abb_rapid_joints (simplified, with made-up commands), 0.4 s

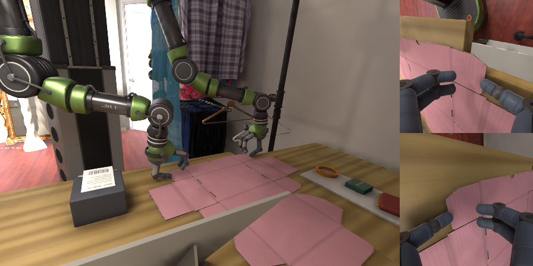R joints -43 -4 85 3 -90 -26, 338 81 819, 12 54 -83, 37 75 54, 35, tips 0 -29 132, 12 23 130, -12 23 130. L joints 31 14 64 -1 -70 -143, 464 390 820, -15 -53 -83, 36 76 -55, 35, tips 0 30 132, 12 -23 130, -12 -23 131. Torso joints 768. Base. Camera 755 -370 1174, -55 77 -32, 80 60 4
T_ROB_R: MoveAbsJ [-42.7,-3.8,85.1,2.5,-90.2,-25.5], v10, fine, tool0;
T_ROB_R: g_MoveTo 34.6;
T_ROB_R: Set_thumb [0.0,-29.1,131.9];
T_ROB_R: Set_index [11.5,22.5,130.5];
T_ROB_R: Set_middle [-11.5,22.5,130.5];
T_ROB_L: MoveAbsJ [30.9,14.3,63.5,-0.7,-69.8,-142.8], v10, fine, tool0;
T_ROB_L: g_MoveTo 35.4;
T_ROB_L: Set_thumb [0.0,29.6,132.0];
T_ROB_L: Set_index [11.5,-23.0,130.2];
T_ROB_L: Set_middle [-11.5,-22.8,130.6];
Set_torso [767.6];
Set_base [0.0,0.0,0.0];

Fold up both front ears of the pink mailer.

T_ROB_R: MoveAbsJ [-43.1,-3.7,88.5,2.9,-93.0,-25.0], v50, fine, tool0;
T_ROB_R: g_MoveTo 21.5;
T_ROB_R: Set_thumb [0.0,-23.0,130.3];
T_ROB_R: Set_index [11.5,23.3,131.0];
T_ROB_R: Set_middle [-11.5,23.3,131.0];
T_ROB_L: MoveAbsJ [30.5,12.1,69.9,-0.5,-74.5,-142.6], v80, fine, tool0;
T_ROB_L: g_MoveTo 20.7;
T_ROB_L: Set_thumb [0.0,21.9,130.2];
T_ROB_L: Set_index [11.5,-23.3,130.3];
T_ROB_L: Set_middle [-11.5,-22.6,130.3];
Set_base [0.0,-0.1,0.0];
